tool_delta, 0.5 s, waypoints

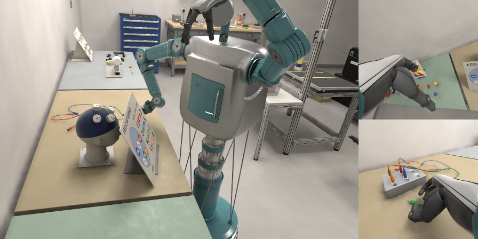R -239 757 1415, -41 72 -57, -81 0 59, 17, tips 17 25 107, 17 69 108, 6 44 74. L 71 146 854, 0 100 0, 73 0 68, 96, tips 15 12 123, 21 -106 124, 4 -106 125. Base. Camera 793, 4 45 89, 100 -8 0

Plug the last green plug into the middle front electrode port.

R483515536498499501501t500500500i501501500m500500500 L500501500500500500500 B500500500
